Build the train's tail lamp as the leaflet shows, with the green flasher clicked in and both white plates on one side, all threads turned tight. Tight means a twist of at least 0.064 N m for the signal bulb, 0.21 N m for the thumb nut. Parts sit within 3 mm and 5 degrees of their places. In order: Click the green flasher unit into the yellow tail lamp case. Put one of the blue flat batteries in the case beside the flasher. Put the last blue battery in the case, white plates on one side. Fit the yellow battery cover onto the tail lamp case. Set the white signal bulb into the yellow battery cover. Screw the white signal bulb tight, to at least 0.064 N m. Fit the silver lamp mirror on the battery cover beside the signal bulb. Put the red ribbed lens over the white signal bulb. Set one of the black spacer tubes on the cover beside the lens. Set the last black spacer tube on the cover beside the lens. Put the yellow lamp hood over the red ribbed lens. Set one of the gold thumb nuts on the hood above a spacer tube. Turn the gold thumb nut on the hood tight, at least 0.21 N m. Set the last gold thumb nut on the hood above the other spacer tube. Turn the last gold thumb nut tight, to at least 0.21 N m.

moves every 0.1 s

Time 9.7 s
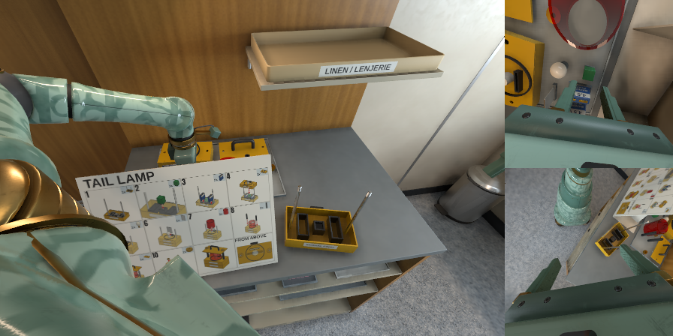C546 R602568301452587491424464554110e611526236 L456626366500600500515500401045e402541328 E539546

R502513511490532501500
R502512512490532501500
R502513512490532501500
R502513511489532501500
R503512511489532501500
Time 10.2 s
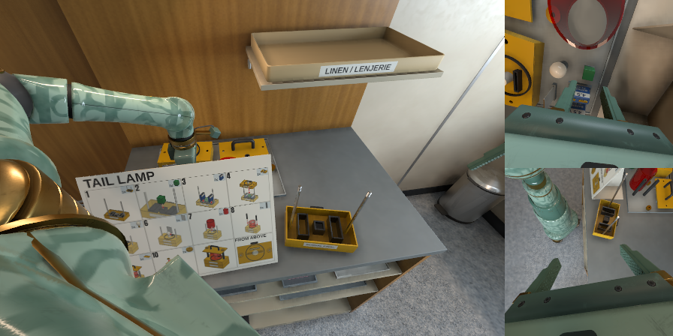C546 R604576308448586505476480595110e613533236 L456626366500600500515500401045e402541328 E539546

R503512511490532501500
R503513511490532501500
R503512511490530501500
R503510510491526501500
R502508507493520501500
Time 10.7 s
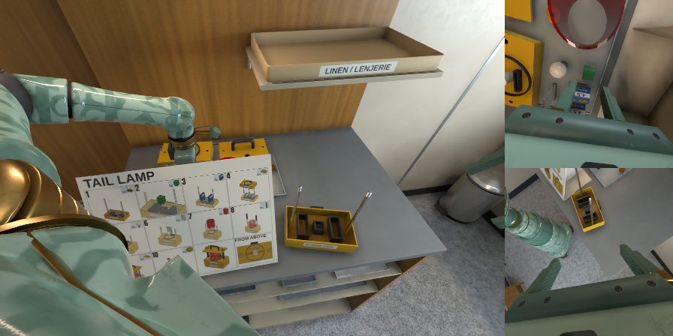C546 R606582314452586516528498596110e613539235 L456626366500600500516500401045e402541328 E539546

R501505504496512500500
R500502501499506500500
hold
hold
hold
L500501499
